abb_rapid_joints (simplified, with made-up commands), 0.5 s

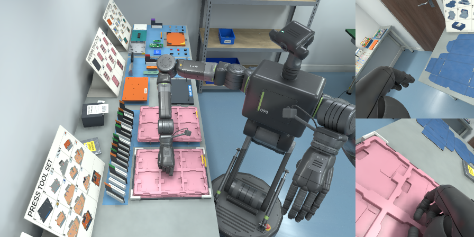R joints 94 76 -123 109 80 -23 2, 416 -321 13, -1 3 -100, 82 57 0, 5, tips 17 33 107, 18 60 108, 6 45 63, -10 43 56, -22 42 51. L joints 109 18 -52 56 56 -103 28, 607 165 487, 0 0 -100, -100 0 0, 96, tips 15 12 123, 21 -106 124, 4 -106 125, -13 -107 122, -28 -104 102. Torso joints 292. Base. Camera 1109 106 1095, -64 -37 -67, -53 85 4
T_ROB_R: MoveAbsJ [93.7,75.7,-122.8,109.4,79.6,-23.2,1.6], v10, fine, tool0;
T_ROB_R: g_MoveTo 4.9;
T_ROB_R: Set_thumb [17.4,32.5,106.7];
T_ROB_R: Set_index [18.2,59.6,108.1];
T_ROB_R: Set_middle [6.4,45.3,62.9];
T_ROB_R: Set_ring [-10.0,43.3,55.8];
T_ROB_R: Set_little [-21.8,42.0,51.0];
T_ROB_L: MoveAbsJ [109.2,17.6,-52.0,56.4,55.8,-103.5,28.1], v10, fine, tool0;
T_ROB_L: g_MoveTo 96.0;
T_ROB_L: Set_thumb [15.1,12.0,123.1];
T_ROB_L: Set_index [21.1,-105.7,124.2];
T_ROB_L: Set_middle [4.0,-106.2,125.3];
T_ROB_L: Set_ring [-12.5,-106.9,121.5];
T_ROB_L: Set_little [-28.1,-104.4,102.2];
Set_torso [292.2];
Set_base [0.0,0.0,0.0];

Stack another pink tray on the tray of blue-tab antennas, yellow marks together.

T_ROB_R: MoveAbsJ [93.6,75.7,-122.8,109.4,79.5,-23.1,1.7], v10, fine, tool0;
T_ROB_R: g_MoveTo 15.0;
T_ROB_R: Set_thumb [17.4,25.9,106.4];
T_ROB_R: Set_index [17.2,68.4,107.6];
T_ROB_R: Set_middle [6.4,44.8,67.9];
T_ROB_R: Set_ring [-10.0,41.8,59.3];
T_ROB_R: Set_little [-21.4,40.5,53.5];
